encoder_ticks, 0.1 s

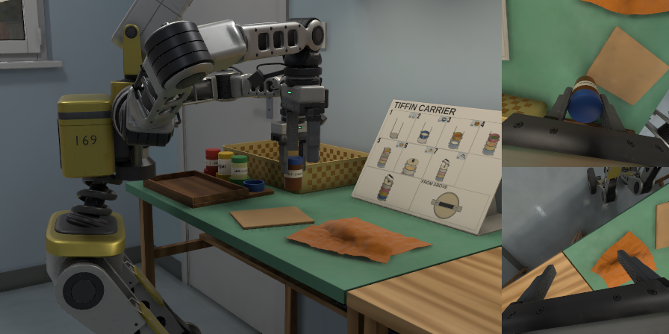R joints -6 115 26 118 -59 94 -144, 325 -334 237, 0 0 -100, 0 100 0, 110. L joints 94 30 -89 98 -86 93 -1, 440 91 111, 0 0 -100, -94 -35 0, 47. Torso joints 332. Base. Camera -35 -1438 446, 23 95 -20, 97 -23 -1
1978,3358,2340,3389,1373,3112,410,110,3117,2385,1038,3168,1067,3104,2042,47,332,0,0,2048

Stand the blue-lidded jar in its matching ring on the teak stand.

1978,3358,2340,3390,1374,3112,410,110,3139,2454,1057,3219,1093,3133,2027,37,332,0,0,2048
